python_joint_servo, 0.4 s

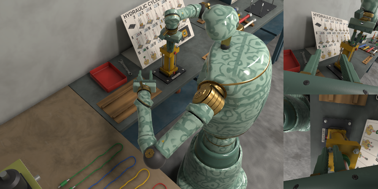R joints 86 50 -65 126 -138 136 119, 390 -204 212, 0 1 -100, 100 -8 0, 12. L joints 49 58 -60 128 -74 10 -49, 433 52 235, 35 -94 -3, -94 -35 0, 44. Torso joints 309. Base. Camera -28 1064 1271, 30 -61 -73, -92 -40 -4
right.servo_j([1.504, 0.876, -1.135, 2.203, -2.404, 2.366, 2.069])
right.gripper.move(0.012)
left.servo_j([0.856, 1.004, -1.046, 2.241, -1.292, 0.179, -0.847])
left.gripper.move(0.044)
torso.move(0.309)
base.move(0.000, 0.000, 0.000)

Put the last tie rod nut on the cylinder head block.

right.servo_j([1.440, 0.858, -1.070, 2.211, -2.487, 2.441, 2.527])
right.gripper.move(0.027)
left.servo_j([0.855, 1.001, -1.045, 2.237, -1.291, 0.181, -0.850])
